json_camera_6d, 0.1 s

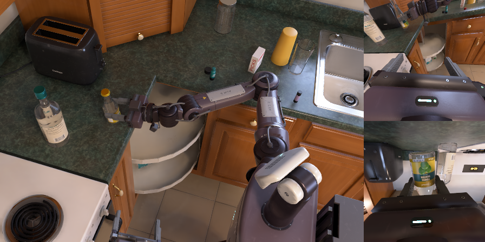R -247 -45 1257, -98 -12 18, -20 84 -50, 53. L -130 293 1059, -2 -58 82, 93 28 22, 110. Camera 1494, 6 -59 -80
{"right": {"position": [-0.247, -0.045, 1.257], "rotation": [0.089, 0.526, 0.846, -0.198, 0.842, -0.502], "gripper": 0.053}, "left": {"position": [-0.130, 0.293, 1.059], "rotation": [0.359, -0.764, -0.536, 0.933, 0.284, 0.220], "gripper": 0.110}}

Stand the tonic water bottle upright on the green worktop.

{"right": {"position": [-0.271, -0.036, 1.261], "rotation": [0.032, 0.590, 0.807, -0.217, 0.792, -0.570], "gripper": 0.043}, "left": {"position": [-0.130, 0.293, 1.059], "rotation": [0.360, -0.763, -0.537, 0.933, 0.285, 0.220], "gripper": 0.110}}
